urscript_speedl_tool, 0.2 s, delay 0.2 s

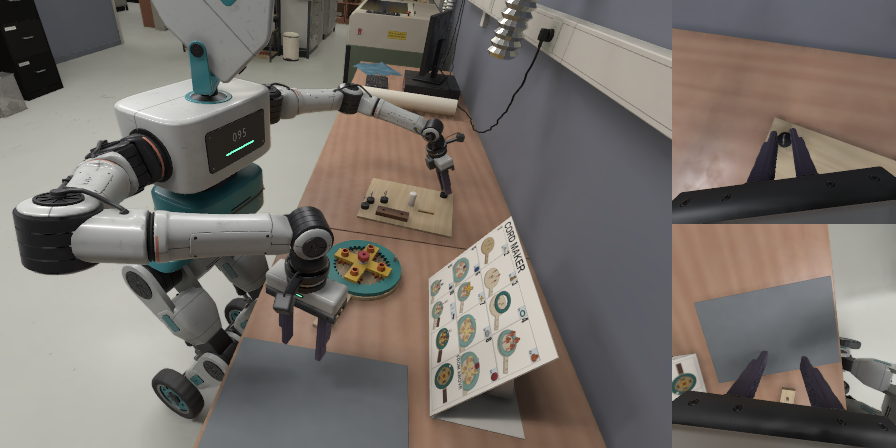R -14 590 430, 0 100 0, -89 0 46, 60. L 468 687 1213, 43 90 10, 22 0 -97, 23. Base. Camera 730, 5 59 81, 100 -8 0

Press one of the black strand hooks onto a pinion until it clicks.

speedl(in_tool([0.000, 0.000, 0.000, 0.00, 0.00, 0.00]), a=5) # right
rq_move(136) # right
speedl(in_tool([0.000, 0.000, 0.000, 0.00, 0.00, 0.00]), a=5) # left
rq_move(255) # left
set_base([0.000, 0.000, 0.00])
